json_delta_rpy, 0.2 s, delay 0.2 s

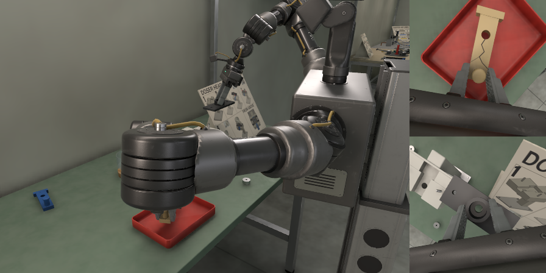R 444 -184 244, 34 20 -92, 52 -86 0, 38. L 411 305 53, 9 -36 -93, -97 -25 0, 29. Camera 40 915 570, 36 -85 -38, -92 -39 0

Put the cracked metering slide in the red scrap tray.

{"right": {"grip": 0.00}, "left": {"position": {"x": 0.0, "y": 0.4, "z": -8.4}, "grip": 0.00}}
